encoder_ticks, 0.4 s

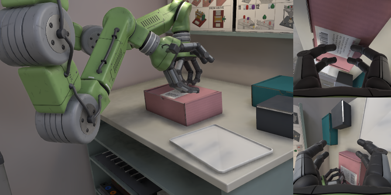R joints -35 -25 29 121 104 110 -9, 466 -127 1054, 72 -29 -63, -66 -5 -75, 77, tips 18 -47 147, 18 47 147, -18 47 147, -18 -47 147. L joints -11 20 36 50 136 147 -30, 552 48 968, -16 -21 -96, 95 22 -21, 31, tips 18 26 132, 18 -21 131, -18 -21 131, -18 21 131. Torso joints 799. Base. Camera -110 -805 1273, 49 82 -29, 84 -53 -12
1646,1761,2377,3424,3226,3299,1950,77,18,-47,147,18,47,147,-18,47,147,-18,-47,147,1927,2273,2461,2614,3592,3718,1710,31,18,26,132,18,-21,131,-18,-21,131,-18,21,131,799,0,0,2048

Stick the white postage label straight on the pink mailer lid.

1726,1758,2411,3432,3268,3326,1848,80,18,-48,147,18,48,147,-18,48,147,-18,-48,147,1861,2199,2461,2734,3513,3621,1863,27,19,21,131,18,-21,131,-18,-21,131,-18,21,131,799,0,0,2048
